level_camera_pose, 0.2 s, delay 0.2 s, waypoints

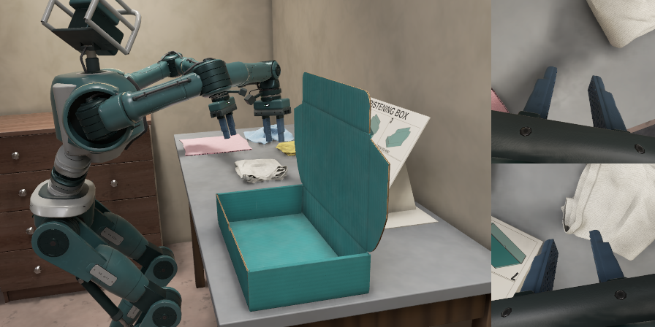R 76 365 1461, 7 99 -9, -78 11 61, 37. L -73 385 1630, 20 98 -6, -44 3 -90, 37. Base. Camera 497, -1 29 96, 100 4 0
R519591615507599491422511561037 L482596657520598494456503410037 B500500500

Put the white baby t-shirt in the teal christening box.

R518593626508599488434514574037 L484598652523597491476497403037
